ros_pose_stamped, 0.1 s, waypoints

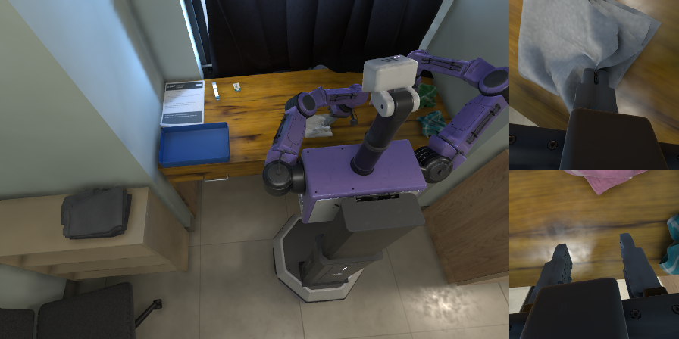R 512 -355 142, 0 0 -100, 9 -100 0, 54. L 489 -52 31, 3 43 -90, 15 -89 -43, 2. Base. Camera -342 318 1179, 47 0 -88, -8 -100 -4
right_pose: {position: {x: 0.5116, y: -0.3548, z: 0.1422}, orientation: {x: 0.999, y: 0.043, z: 0.002, w: 0.001}}
right_gripper: {position: 0.0537}
left_pose: {position: {x: 0.4895, y: -0.0518, z: 0.0314}, orientation: {x: -0.972, y: -0.069, z: -0.031, w: 0.221}}
left_gripper: {position: 0.0023}
base: {forward: 0.0000, left: 0.0000, turn_left: 0.000}

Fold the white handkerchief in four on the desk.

right_pose: {position: {x: 0.5114, y: -0.3543, z: 0.1426}, orientation: {x: 0.999, y: 0.043, z: 0.002, w: 0.001}}
left_pose: {position: {x: 0.4931, y: -0.0561, z: 0.0214}, orientation: {x: -0.975, y: 0.017, z: -0.012, w: 0.223}}
left_gripper: {position: 0.0056}
base: {forward: 0.0002, left: 0.0000, turn_left: 0.000}
